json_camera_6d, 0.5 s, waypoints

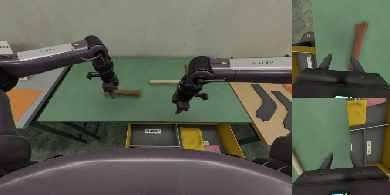R 176 58 564, 0 51 86, -8 86 -51, 55. L -198 -32 611, -1 56 83, 2 -83 56, 60. Base. Head 0 56. Camera 1491, 0 -55 -83
{"right": {"position": [0.176, 0.058, 0.564], "rotation": [0.997, 0.065, -0.041, -0.077, 0.855, -0.513], "gripper": 0.055}, "left": {"position": [-0.198, -0.032, 0.611], "rotation": [-1.000, -0.019, 0.005, 0.019, -0.829, 0.559], "gripper": 0.060}, "base": [0.000, 0.000, 0.000], "head": [-0.002, 0.979]}

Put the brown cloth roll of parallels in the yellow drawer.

{"right": {"position": [0.165, -0.064, 0.649], "rotation": [0.999, 0.042, -0.023, -0.048, 0.910, -0.412], "gripper": 0.056}, "left": {"position": [-0.191, -0.065, 0.643], "rotation": [-1.000, -0.026, 0.010, 0.027, -0.832, 0.555], "gripper": 0.063}, "base": [0.000, 0.000, 0.000], "head": [-0.002, 0.978]}
